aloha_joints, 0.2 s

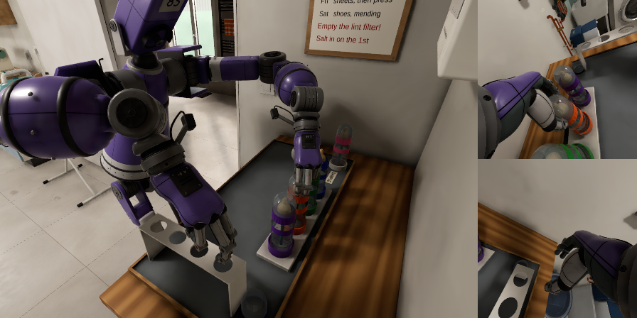R joints 144 65 -120 106 75 -65 54, 527 -317 1143, 0 0 -100, 98 -18 0, 64, tips 15 7 124, 24 86 125, 6 86 126, -10 40 66. L joints 113 27 -97 80 101 -48 -11, 571 3 1061, 1 -1 -100, -50 87 -1, 49, tips 15 -15 124, 24 -78 125, 6 -79 124, -10 -43 56. Torso joints 487. Base. Camera 733 -527 1477, -47 71 -53, 84 54 -2
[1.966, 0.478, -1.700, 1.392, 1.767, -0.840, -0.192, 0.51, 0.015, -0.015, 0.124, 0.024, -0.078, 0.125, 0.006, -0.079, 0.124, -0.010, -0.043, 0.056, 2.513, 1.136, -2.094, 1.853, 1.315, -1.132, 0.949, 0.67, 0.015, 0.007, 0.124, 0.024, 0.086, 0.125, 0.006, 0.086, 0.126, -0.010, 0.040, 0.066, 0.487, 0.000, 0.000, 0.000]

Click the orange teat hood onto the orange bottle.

[1.965, 0.478, -1.699, 1.390, 1.768, -0.854, -0.195, 0.38, 0.015, -0.014, 0.124, 0.024, -0.079, 0.125, 0.006, -0.079, 0.124, -0.010, -0.043, 0.056, 2.466, 1.027, -2.107, 1.832, 1.236, -1.195, 1.162, 0.74, 0.015, 0.004, 0.124, 0.024, 0.090, 0.125, 0.006, 0.090, 0.126, -0.010, 0.041, 0.066, 0.486, 0.000, 0.000, 0.000]
